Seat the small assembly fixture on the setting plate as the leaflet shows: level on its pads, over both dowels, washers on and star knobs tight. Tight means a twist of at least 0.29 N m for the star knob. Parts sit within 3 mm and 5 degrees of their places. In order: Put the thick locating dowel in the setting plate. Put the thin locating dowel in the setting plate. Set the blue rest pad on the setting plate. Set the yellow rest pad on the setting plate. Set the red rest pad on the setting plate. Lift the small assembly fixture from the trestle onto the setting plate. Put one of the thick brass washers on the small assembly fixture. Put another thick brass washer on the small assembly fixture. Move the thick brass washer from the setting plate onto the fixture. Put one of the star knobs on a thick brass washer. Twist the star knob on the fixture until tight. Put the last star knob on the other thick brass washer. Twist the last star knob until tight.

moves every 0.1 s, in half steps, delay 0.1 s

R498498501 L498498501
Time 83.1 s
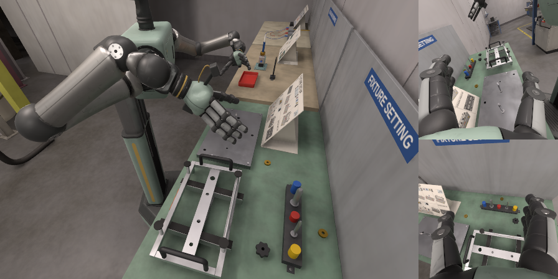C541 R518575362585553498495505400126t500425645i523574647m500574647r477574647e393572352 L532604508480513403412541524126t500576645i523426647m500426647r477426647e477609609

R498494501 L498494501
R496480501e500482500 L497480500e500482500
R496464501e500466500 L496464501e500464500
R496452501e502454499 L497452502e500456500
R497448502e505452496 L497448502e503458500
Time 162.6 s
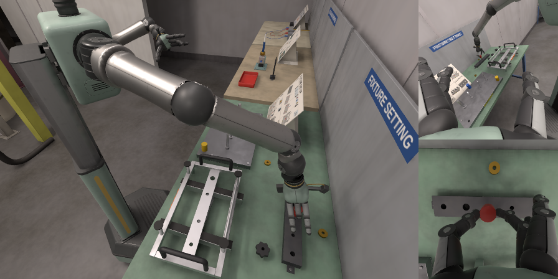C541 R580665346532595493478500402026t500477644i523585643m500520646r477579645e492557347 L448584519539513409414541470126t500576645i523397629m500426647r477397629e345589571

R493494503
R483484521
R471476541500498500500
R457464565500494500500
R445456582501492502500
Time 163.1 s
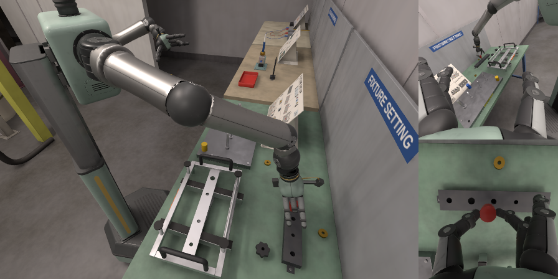C541 R573659356532595494481500402026t500477644i523585643m500520646r477579645e488555342 L448584519539513409414541470126t500576645i523397629m500426647r477397629e345589571

R440452592501492502500
R439452597500492500500
R441456599500492500500
R440460602501490502500
R443462605501488502500
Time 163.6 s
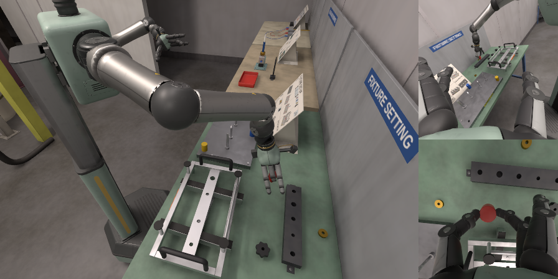C541 R558649380532595496488500401026t500477644i523585643m500520646r477579645e484552338 L448584519539513409414541470126t500576645i523397629m500426647r477397629e345589571

R447466607501488502500
R448472608501488502500e536490538
R448476611498488501500e543488550
R452480610500488500500e546488558
R454486609500488500500e547490565
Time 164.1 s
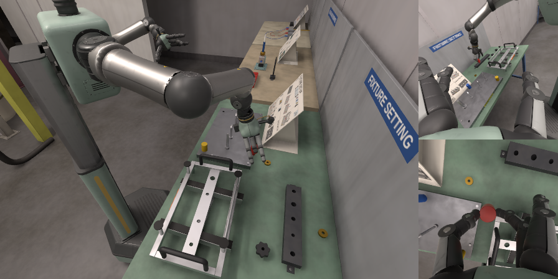C541 R544642410532595500500500400026t500477644i523585643m500520646r477579645e492550348 L448584519539513409414541470126t500576645i523397629m500426647r477397629e345589571

R455486613500488500500e550488578
R456492615500488500500
R459494612500488500500
R459496612501488502500
R459498612501488502500
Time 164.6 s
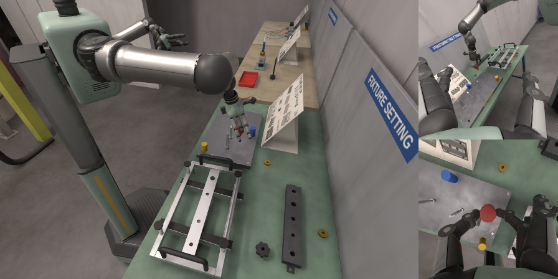C541 R533641442532595503511500401026t500477644i523585643m500520646r477579645e504548371 L448584519539513409414541470126t500576645i523397629m500426647r477397629e345589571

R459498615500488500500e529496613
R465502613502488499500e523496615
R467508616502486499500
R469514612502488499500
R472518615502488499500
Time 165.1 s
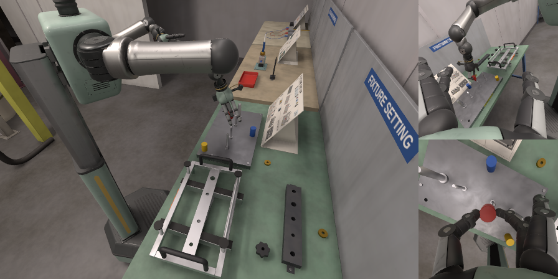C541 R523644477531595508524500403026t500477644i523585643m500520646r477579645e509549401 L448584520539513409414541470126t500576645i523397629m500426647r477397629e345589571

R476524614500488497500
R479528612500490497500
R482534612502490499500
R484536608502490499500
R485538609502490499500
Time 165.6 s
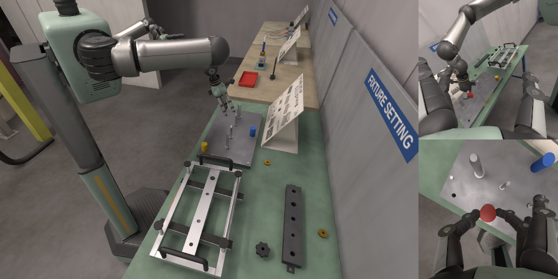C541 R518653506531595510532499405026t500477644i523585643m500520646r477579645e503556431 L448584520539513409414541470126t500576645i523397629m500426647r477397629e345589571

R488538607502492499500
R489536596502494499500
R491534582502494496500
R495532545
R500526513502498499500
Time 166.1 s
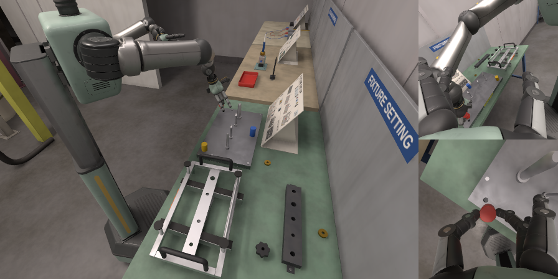C541 R515664530531594512538499407026t500477644i523585643m500520646r477579645e488564454 L448584520539513409414541470126t500576645i523397629m500426647r477397629e345589571

R502514496
hold
R501496494
hold
hold
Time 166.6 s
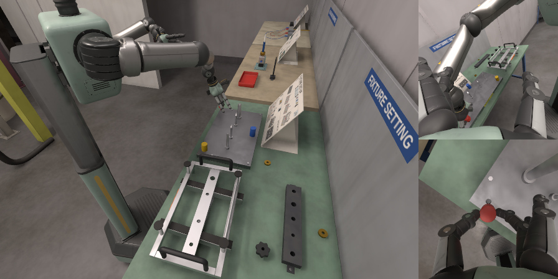C541 R516666530531594512538499407026t500477644i523585643m500520646r477579645e487566455 L448584520539513409414541470126t500576645i523397629m500426647r477397629e345589571

hold
R501496494
hold
hold
hold
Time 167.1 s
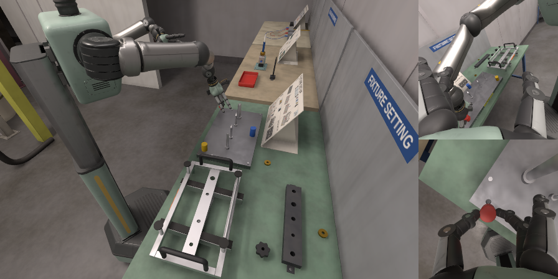C541 R516666530531594512538499407026t500477644i523585643m500520646r477579645e488566454 L448584520539513409414541470126t500576645i523397629m500426647r477397629e345589571

hold
R504500499
R513502500
R516504500
R516502500
R510500500
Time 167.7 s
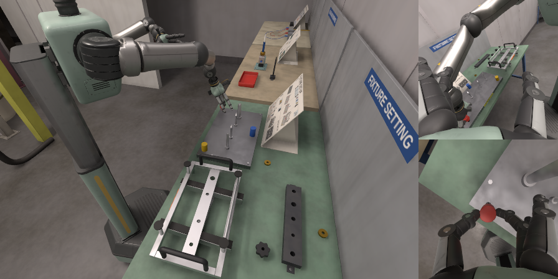C541 R519667531531594512538499408026t500477644i523585643m500520646r477579645e486567456 L448584520539513409414541470126t500576645i523397629m500426647r477397629e345589571

R504498499
R500502497
R499504496
R499506496
R499508496
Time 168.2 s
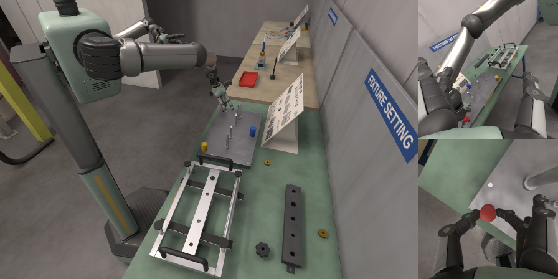C541 R520669531531594512538499407026t500477644i523585643m500520646r477579645e485568457 L448584520539513409414541470126t500576645i523397629m500426647r477397629e345589571

R499510496
R499512496
hold
R498500497
hold
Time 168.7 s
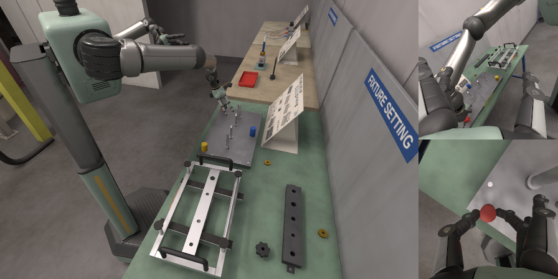C541 R520672531531594512538499407026t500477644i523585643m500520646r477579645e484570457 L448584520539513409414541470126t500576645i523397629m500426647r477397629e345589571

hold
R499510496t500511497m500482494r500499500 Lt500498500m500502500
R499520496t500504499m500494498 Lt500495500m500505500
R498514497t500499500m500501500r500501500 Lt500492500m500508500
Rr500501500 Lt500490500m500510500
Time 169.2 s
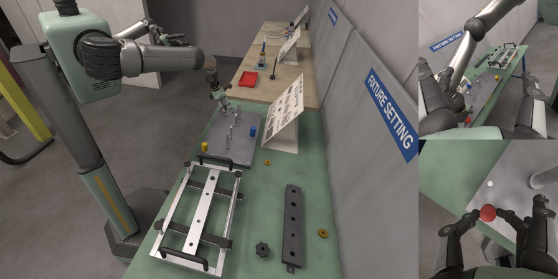C541 R520675531531594512538499407028t500476645i523585643m500521646r477579645e482572458 L448584520539513409414541470122t500571645i523397629m500431647r477397629e345589571

Rt500499500 Lt500490500m500511500
R498494494t500499500m500500499 Lt500491500m500511500
R490480490t500497500m500502500 Lt500493500m500511500
R483462485t500499500i500501499m500501500r500501499 Lt500494500m500511500
R486444473502500499500i500504497r500505497 Lt500494499m500511500
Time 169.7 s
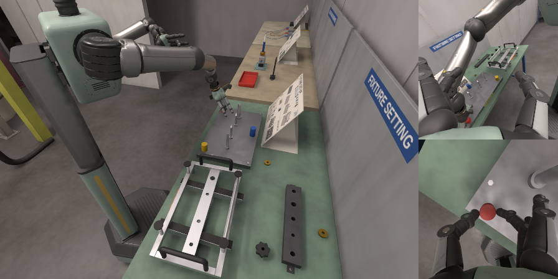C541 R518671530531594512538499408032t500473645i523585643m500523646r477579645e486569456 L448584520539513409414541470093t500558646i523397629m500448647r477397629e345589571

R499434457502502496500t500501500i500510493r500513492 L502500493502500499500t500493499m500511500
R527432440502502493500i500512492m500501500r500514492 L514510486510502487500t500492499m500511500
R548434426502500493500i500512491r500513491 L531524478522506473500t500492500m500512500
R556438417502502493500i500509493r500511491 L549542468536512456500t500491500m500512500
R557442411504502492500r500508493 L561558461548516441500t500491500m500512500
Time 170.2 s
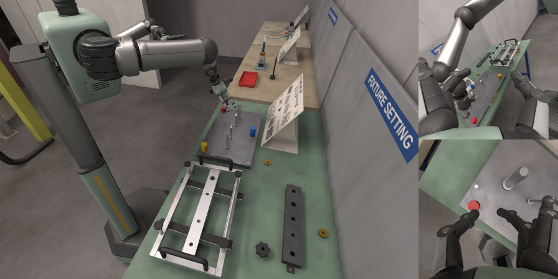C541 R526653514538591514537499407032t500474645i523598633m500524646r477596634e501556436 L454590516537520409424562482066t500549645i523397629m500465647r477397629e352589572

R549454404503502490500r500506495 L560568460554520436500t500491500m500511500
R543462397504502489500i500503497r500503498e532466403 L554570462557524437500t500491500m500505500
R536472392506502488500e526474395 L547572470561528438500t500490500m500504500
R529482389504502489500r500501500 L542570479562532440500t500489500
R524490386504502489500i500503497 L538570487561536441500t500488500
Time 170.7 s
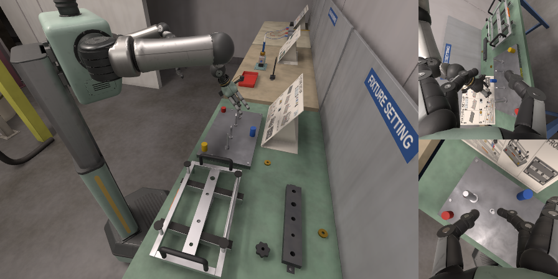C541 R538644489547587517535500406032t500474645i523600631m500524646r477602629e509548407 L468609508534543416469589533045t500537645i523397629m500474647r477397629e369585572

R518496385504502489500 L535568493560538444500t500497499m500506498
R512498380504500489500 L531566501562540446500t500490497i500502502m500518494r500502502
R506498383504500489500r500501499 L527560509561542448500t500498500i500500499m500499500r500500499
R496500380504502489500 L527558514562548450500t500497500m500499501
R490500385504502492500 L525552518563550454500t500499501m500490503
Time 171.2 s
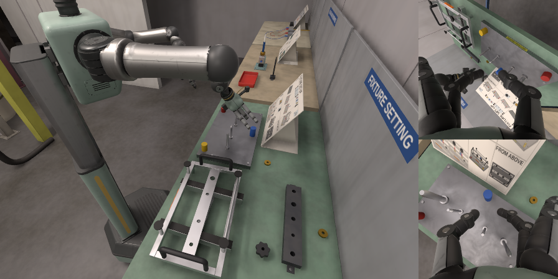C541 R542643457556581520534500406032t500474645i523600631m500524646r477601630e505549372 L478628508534568435534556576027t500527644i523399631m500483645r477399631e381579571

R486502396502502493500 L524546524562550458500i500498498r500498498
R483502408502500493500 L524544527562554458500i500498498r500498498
R485502440502500496500 L522538528561556461500
R490500465 L522532531561558464500e533468494
R494498487 L525526531562558468500i500498498r500498498
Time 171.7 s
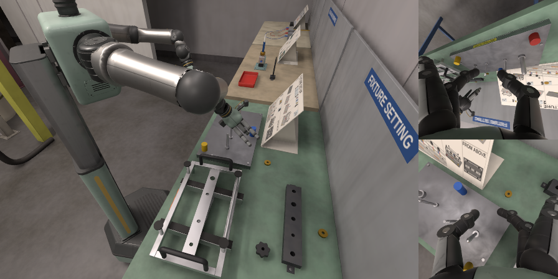C541 R539644433560577521533500406032t500474645i523600631m500524646r477601630e493552348 L486642517537586464584485552033t500526645i523402633m500476647r477402633e389572569

L525522531562560471500r500495496
L526516526561562474500
R497498500 L525510521561560477500i500497498
L524504517563560480500
L524500517563562483500i500496497r500498498
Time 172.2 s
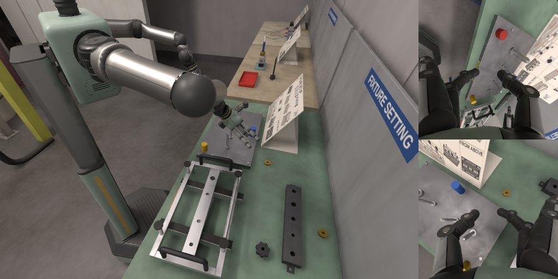C541 R539644432560577521533500406032t500474645i523600631m500524646r477601630e492552347 L493647524544589489588454486033t500526645i523403634m500476647r477399631e398564567

L527498514563562486500i500495496
L527496512565562489500
L525490508567558490500r500498498
L522488505565556492500r500497497
L517488502550544496500e530468476
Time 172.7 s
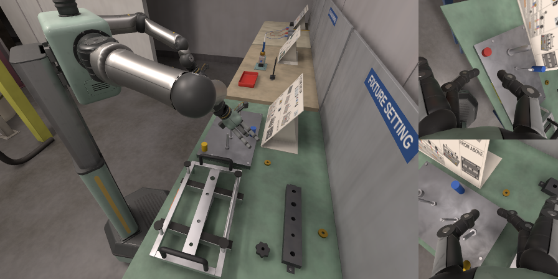C541 R539644432560577521533500406032t500474645i523600631m500524646r477601630e492552347 L502645528557581515549482415033t500526645i523397629m500476647r477400631e407555562

L511488501537530498500
L505492503523518500500
L501496502512510498500
hold
hold
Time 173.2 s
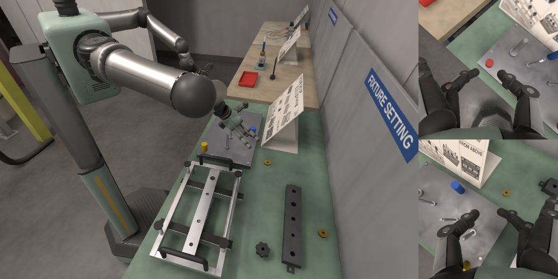C541 R539644432560577521533500406032t500474645i523600631m500524646r477601630e492552348 L504644529561577521533500406033t500526645i523397629m500476647r477399631e410551559

L497498500500500500500
hold
hold
hold
R497498502 L496498501
R495498504 L493496501
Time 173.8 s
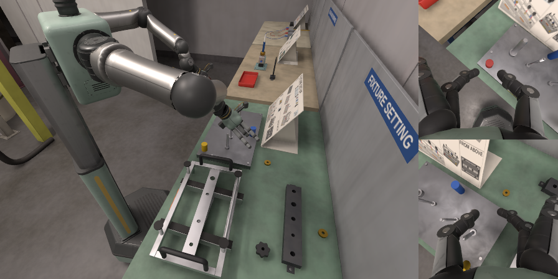C541 R539644433560577521533500406032t500474645i523600631m500524646r477601630e492552348 L504644529560577521533500406033t500526645i523397629m500476647r477399631e410551559

hold
hold
hold
B499499497
B494498488
B487495475
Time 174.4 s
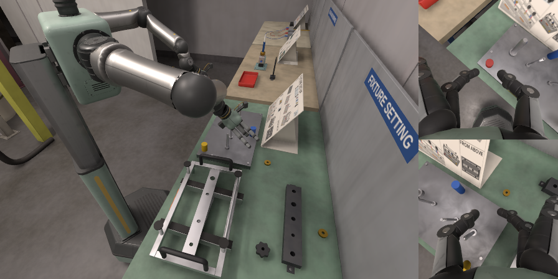C541 R539644430560577520532500405032t500474645i523600631m500524646r477601630e490552345 L505644527561577520532500405033t500526645i523397629m500476647r477399631e411551558

R495496494502500499500 B481493461
R494494492 B475491450
B470490442
B466488434
B464488428
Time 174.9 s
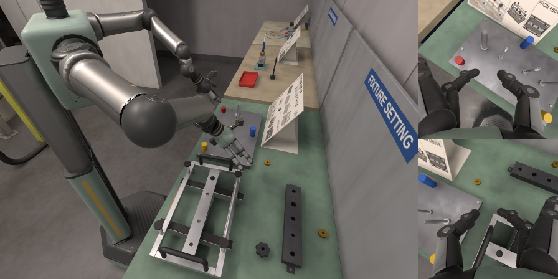C541 R527644390563577510515500401032t500474645i523600631m500524646r477601630e460552311 L511643491563577509515500401033t500526645i523397629m500476647r477399631e425550535

B464488426
B463488426
B465488429
B468489435
B472490442
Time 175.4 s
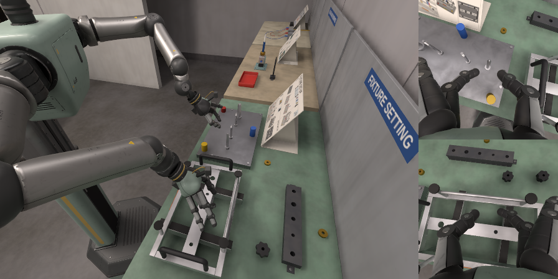C541 R495644333564577492487500401032t500474645i523600631m500524646r477601630e411552276 L507643435564577492487500401033t500526645i523397629m500476647r477399631e437551501

B477492453
B483494465
B488496477
B495498490
hold
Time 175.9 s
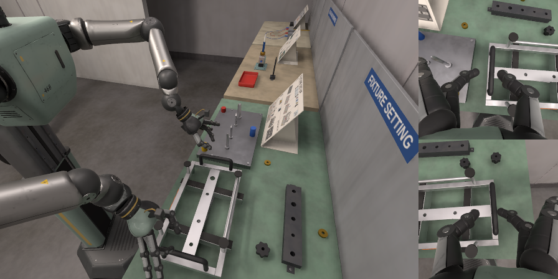C541 R473643308562577483473500404032t500474645i523600631m500524646r477601630e387552266 L499643407562577483473500404033t500526645i523397629m500476647r477399631e439551486

hold
hold
hold
hold
hold
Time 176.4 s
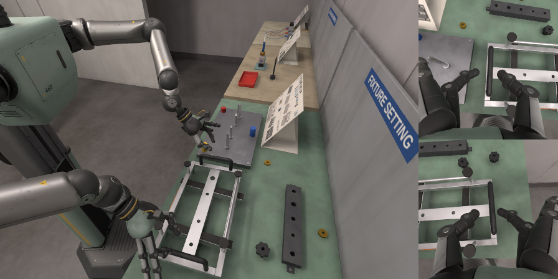C541 R474644308562577483473500404032t500474645i523600631m500524646r477601630e386552265 L500643407562577483473500404033t500526645i523397629m500476647r477399631e440551486

hold
hold
R503518498 L502522499
R508536491500498500500 L502546496
R511546488 L504560492
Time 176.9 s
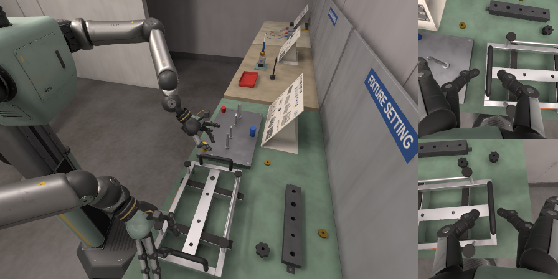C541 R475648308562577483474500403032t500474645i523600631m500524646r477601630e387553266 L500648407562577483473500404033t500526645i523397629m500476647r477399631e440554484

R514548489500498500500t500501500i500502498m500499500 L509564493t500499500m500502500r500498498
R517546492t500504500m500496500 L513558494t500496500m500505500
R516540495 L517548496m500505500
R513532497t500504500m500496500 L516538498t500496500m500505500
R510522500t500504500m500496500 L512530498t500496500m500505500
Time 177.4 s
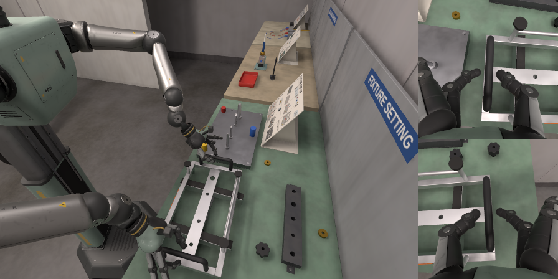C541 R480660305562577484475500403025t500478645i523600632m500521646r477601630e394557269 L505663405562577483473500404025t500523645i523397629m500480647r477400632e440563478

R506510501t500504500m500496500 L504514499t500496500m500505500
R500502500499500498500t500504500m500496500 Lt500496500m500505500
Rt500504500m500496500 L498498501t500496500m500505500
Rt500504500m500496500 Lt500496500m500505500
Rt500504500m500496500 L498498501500498500500t500496500m500505500
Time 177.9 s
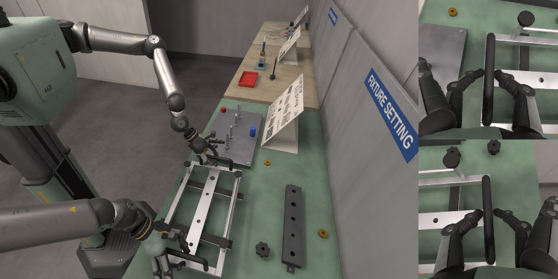C541 R481662305562577484475500403014t500483645i523600632m500515646r477601630e395557269 L505666404562577483473500404012t500517645i523397629m500488647r477400632e440565477

Rt500504500m500496500 Lt500496501m500506500
Rt500504500m500496500 Lt500496501m500506500
R497496502t500504500m500496500 L498496504t500495500m500506500
R497486502t500504500m500496500 L498486504t500494500
R498476501t500504500m500496500 L497476502t500494500
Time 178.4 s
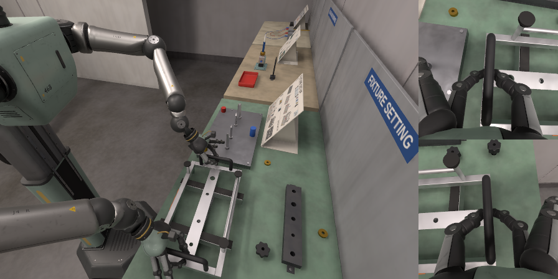C541 R481661305562577484475500403005t500488645i523600632m500510646r477601630e394557269 L506665404562577483474500403000t500512645i523397629m500495647r477400632e440564477

R498468501t500499500m500501500 L496468501t500494500
R500456503t500510495i500501499m500484492r500499500 L497460502t500494497i500501501m500510495r500498498
R498440501t500522489i500499501m500468481r500497503 L500440503t500483491i500504503m500528484r500501500
R494436502t500527485i500495504m500461474r500494505 L497422505t500474484i500506505m500539472r500503503
R495434504t500522488i500494505m500470480r500494505e491478495 L495418507499500498500t500471482i500506505m500539471r500505504
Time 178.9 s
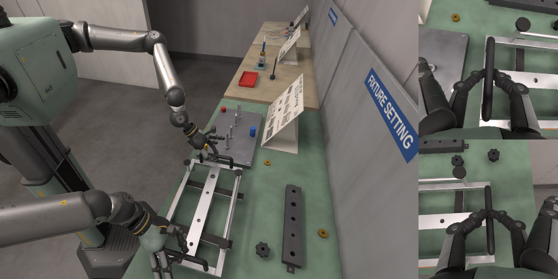C541 R481651304562576484475500403000t500492643i523598633m500503643r477598633e389554267 L505656404561577483474500404000t500512646i523400631m500496647r477403634e440557480

R498432504t500521487i500494505m500470479r500494505 L501420507t500471483i500506505m500535474r500505504
R498438504t500499502i500507494m500503503r500507494 L502428506t500473484i500506505m500534474r500505504
R497448502t500501502m500501503 L503436507i500507505r500505503
R498458504 L499450506i500506504
R497472502t500501500m500498500 L499460506r500503502
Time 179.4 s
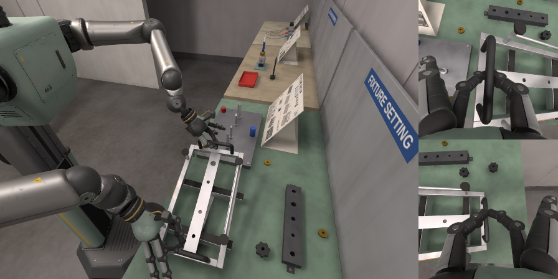C541 R481635305562576484475500403000t500491645i523599633m500506646r477600631e386550265 L505640404561577483473500404000t500509645i523409639m500500645r477410639e440549482

R497484502t500504499i500500499m500494498r500499501 L499472508i500504503r500505503
Rt500504498i500498502r500496503 Li500504502r500506503
Ri500497502r500495504 Li500503502r500503502
Ri500499501 L495492504500500500500i500501500r500503501
R495496504r500495504 Li500502501r500503501
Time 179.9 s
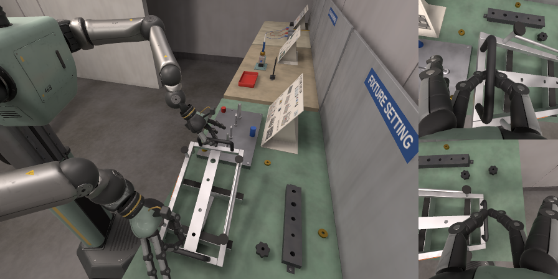C541 R481632305562577484475500403000t500492645i523596635m500506647r477598633e386549265 L505637404561577483473500404000t500511645i523415642m500500645r477415642e440548482

Ri500501499r500495504 L495490504i500501501r500502501
Rr500495503 Li500503501r500504501
Rr500498501 Li500501500r500504502
R495506504t500501499m500498499r500501500 Li500499499
R492520506t500493500i500503497m500506500r500505496 Li500502501
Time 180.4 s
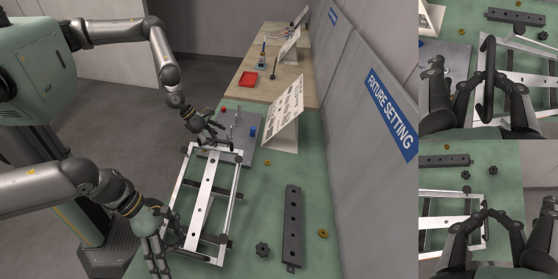C541 R481633305562577484475500403000t500491645i523596635m500506647r477593637e386550265 L504638403561578483473500404000t500510645i523417643m500500645r477422645e440548482

R489534509t500485500i500506495m500516500r500508494
R486540511t500483500i500506495m500519500r500508493
R484544512
R487544513t500493500m500507500r500503497
R486544511 Li500501500
